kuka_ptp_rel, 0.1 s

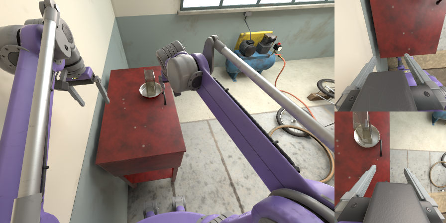R joints -14 -1 80 -19 59 24, 497 -109 245, 45 -14 -88, -9 -99 11, 80. L joints 5 2 66 1 82 -5, 408 210 289, 0 0 -100, 0 -100 0, 80. Torso joints 279. Camera 32 -11 676, 60 -9 -80, -15 -99 0

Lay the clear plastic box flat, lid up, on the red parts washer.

R: PTP_REL {A1 -1.58, A2 0.39, A3 5.09, A4 -3.37, A5 -3.98, A6 3.70}
